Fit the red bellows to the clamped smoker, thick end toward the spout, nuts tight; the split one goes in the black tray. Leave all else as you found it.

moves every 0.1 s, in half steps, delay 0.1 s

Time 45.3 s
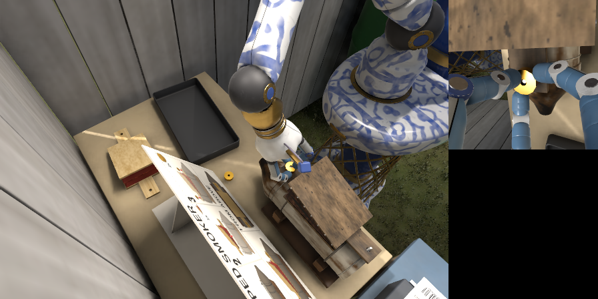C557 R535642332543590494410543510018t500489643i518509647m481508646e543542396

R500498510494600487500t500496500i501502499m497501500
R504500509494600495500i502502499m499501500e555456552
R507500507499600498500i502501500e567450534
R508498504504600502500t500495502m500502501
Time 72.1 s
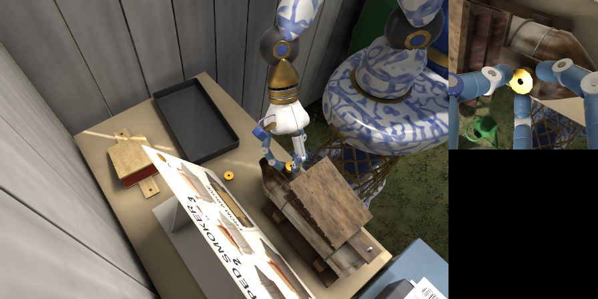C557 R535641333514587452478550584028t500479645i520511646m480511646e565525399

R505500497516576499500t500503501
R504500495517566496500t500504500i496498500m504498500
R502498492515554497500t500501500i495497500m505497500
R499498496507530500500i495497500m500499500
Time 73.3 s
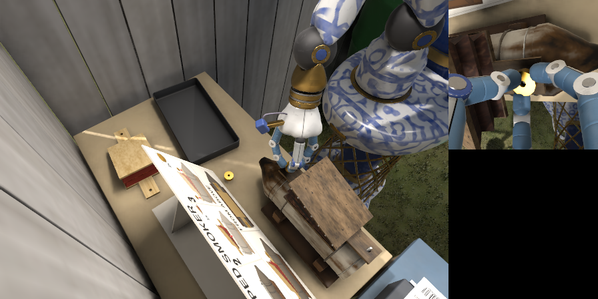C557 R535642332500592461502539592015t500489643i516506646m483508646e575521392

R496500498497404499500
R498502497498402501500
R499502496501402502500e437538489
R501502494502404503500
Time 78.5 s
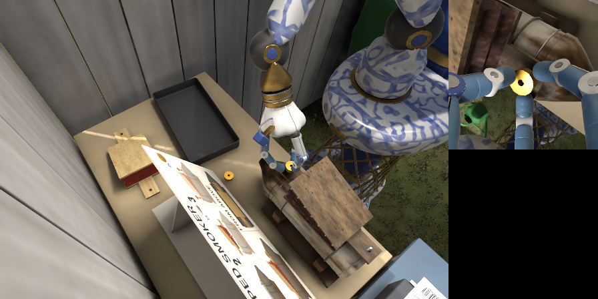C557 R535641333521586453467552579024t500483643i518508646m481513646e562527399

R508500497517588500500t500498503i497500501m503497500
R505500497518574498500t500499503i497500501
R503500493517564496500t500503501i496498500
R500498493512548497500t500499500i496498500m499500500
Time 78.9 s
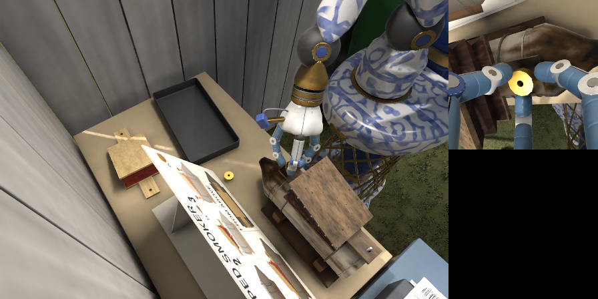C557 R535642333490591460524541588025t500480646i518510647m482511646e578520391

R499498496507522500500t500501500i499499500m501499500
R500498500503506501500t500508496i489494494m511493495
R500500500t500517492i479488487m521487488
R498500501498478501500t500521488i473485481m527484482
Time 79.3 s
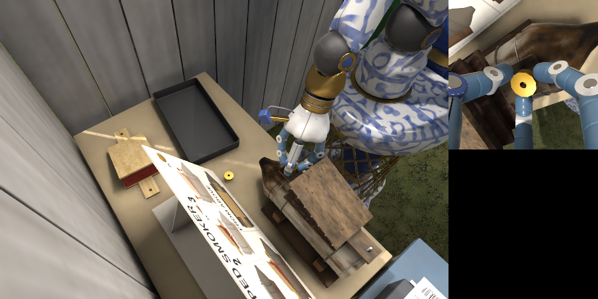C557 R535642332483593468544536582023t500482646i517509647m482511647e583519386

R497500502497442502500t500519490i474486483
R496502501494418502500m525485483
R496502498493406500500i476486484m525487484
R495502496493402500500t500513493e428528525
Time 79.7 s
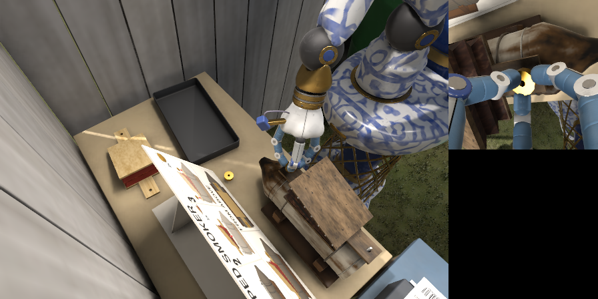C557 R535641332495592462511538592015t500489643i514509646m483508646e577520390

R497502495494400499500
R497502495497400499500
R498502494500402500500
R500502493501402502500
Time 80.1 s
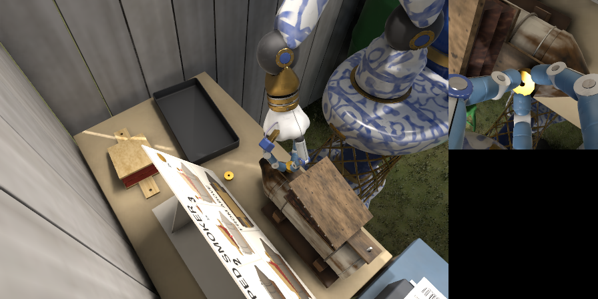C557 R535641332525591466447542574015t500489643i514508646m484508646e562527393

R503502493502402503500
R504502495502402506500
R505504494501402509500e474526469
R505504497501416509500t500508496i485491492m516492492
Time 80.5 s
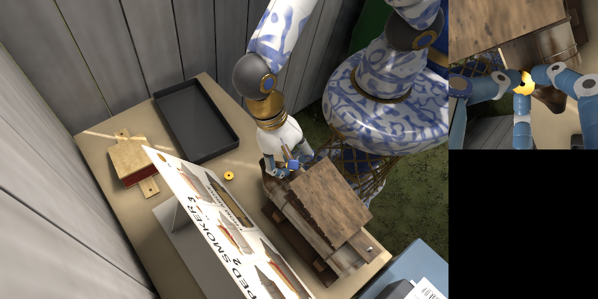C557 R535641332539592492410540519015t500489643i514508646m484508646e553534386

R504504499501454504500t500501500i497498499m503498499
R503504501501502497500t500499500i501500500m499500500
R498504504499552488500t500498500m499500499
R496504508498584479500t500497500i501500499m499500499
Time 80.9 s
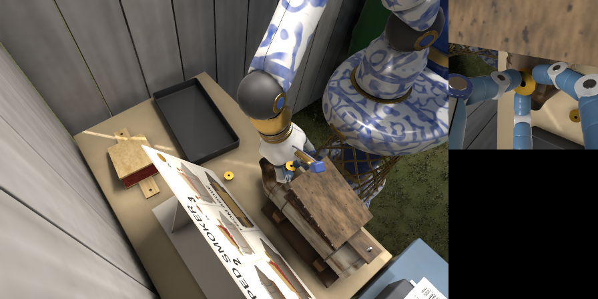C557 R535641332537593505408537488017t500489643i516510647m482510647e551536383

R497502509495596479500t500497500i502501499m498501499
R500502510493598483500t500496501i502502499
R502500511492598488500m498501500e534468554
R504500509494600495500i501501500m500500501e550462546
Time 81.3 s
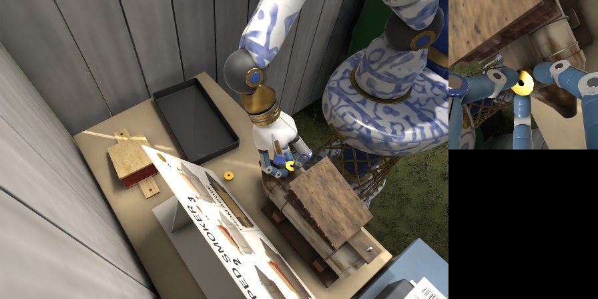C557 R534642332543587474426550545022t500486643i518510646m480510645e552534392

R504500507500600500500t500497502i501501501e567456524
R508500504507600503500t500495502m500500501
R510500500514598503500t500494502i501501501m500501500
R509500499517592500500t500501502i497498500m504499500
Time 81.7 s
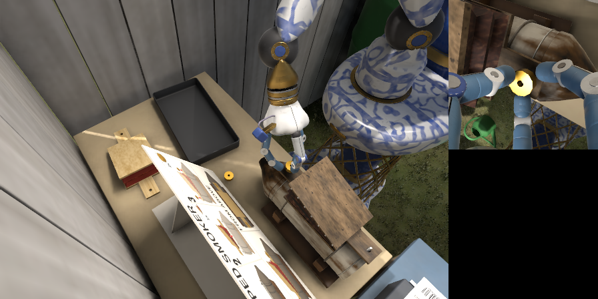C557 R535642332514586452477550583026t500482645i519511646m480511646e566525397

R505498497516578499500t500502501i496498500
R504498495515568497500t500503501i496497500m504498500
R501500494514556495500t500499500i496498500m500499500
R499500496509530499500t500502499i499499499m502498499
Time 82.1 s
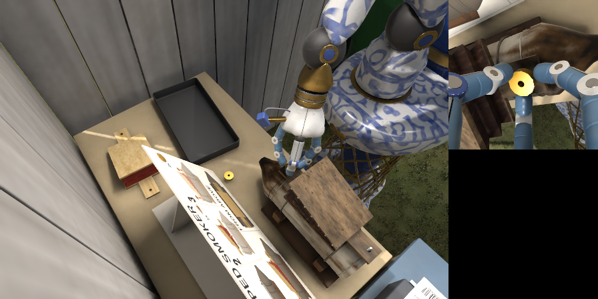C557 R535642332488592463532539586024t500480647i517510647m482511647e581519389

Rt500510496i488494494m512492494
R500500500t500518492i479488487m522487487
R499500498500500500500t500521489i474485483m527484482
Rt500519489
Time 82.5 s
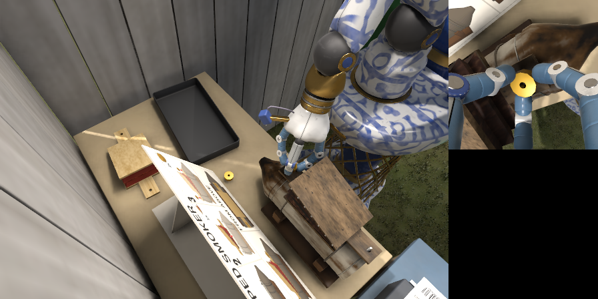C557 R535642332483593468543536583021t500483646i516509646m483510647e583519386

R500500500t500518490
R500500500500488500500i475485483m527484482
R497502499498456501500i475487483m525485483
R496502501494426502500
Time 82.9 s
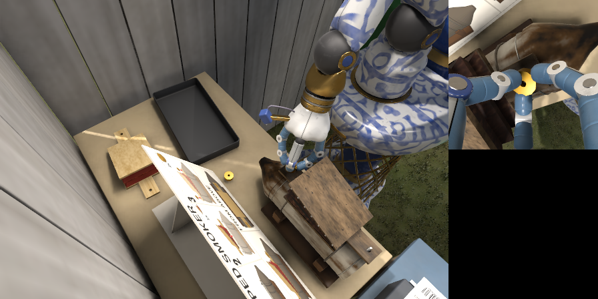C557 R535641332484593467541536584015t500490643i515508646m484510646e583519386

R496502501491414501500
R496502498493414500500
R496502498494414499500e434526516
R497502495497412499500
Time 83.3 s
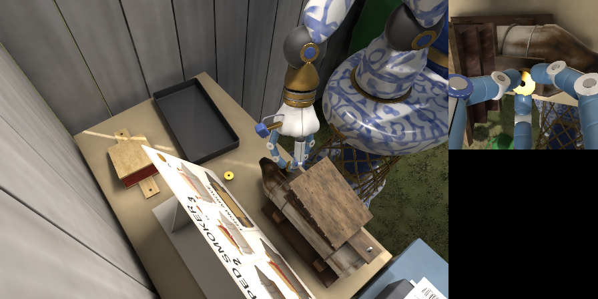C557 R535641332506591460487541590015t500489643i515508646m484509646e573522391

R497502495497412499500
R499502496498424501500t500509495i483492491m517490491
R501502497500458500500t500502499i496498498m504498498
R502502499496498498500t500499500i501500500m500501500
